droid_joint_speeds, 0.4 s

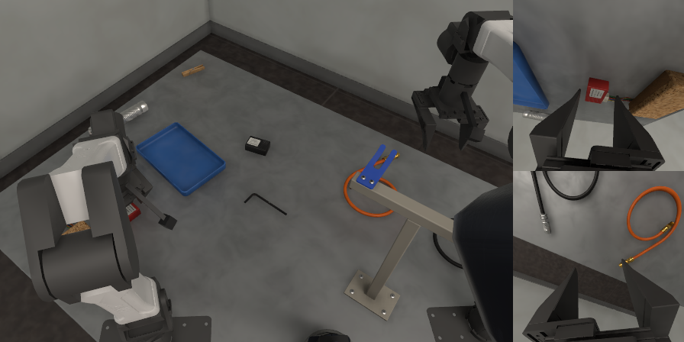R joints 0 27 73 83 89 0, 397 -296 117, -4 1 -100, 0 100 1, 75. L joints -14 -11 135 33 103 29, 315 382 36, 31 31 -90, -72 69 -1, 58. Camera -159 125 741, 63 -2 -78, -4 -100 0

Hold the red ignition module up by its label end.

[0.00, 0.00, 0.00, 0.00, 0.00, 0.00, 0.00, 0.01, 0.13, 0.13, -0.21, -0.01, -0.02, 0.23]
